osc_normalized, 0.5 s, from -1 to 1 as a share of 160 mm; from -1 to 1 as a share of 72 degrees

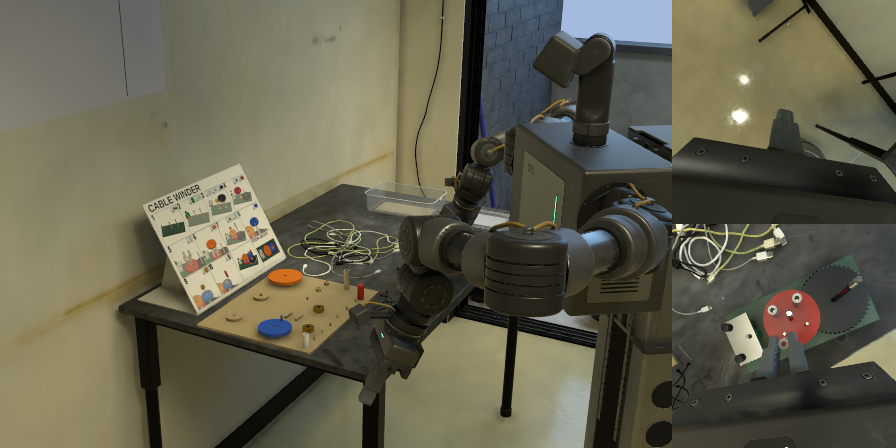R 133 -669 93, 24 -36 -90, -84 -55 0, 13. L 507 291 202, 42 0 -91, 0 -100 0, 0. Base. Camera 699 1454 925, -11 -93 -34, -99 12 0

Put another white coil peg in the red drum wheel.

[0.038, -0.054, -0.029, 0.000, 0.000, 0.000, 1.00, 0.000, 0.000, 0.000, 0.000, 0.000, 0.000, 1.00, 0.000, 0.000, 0.000]
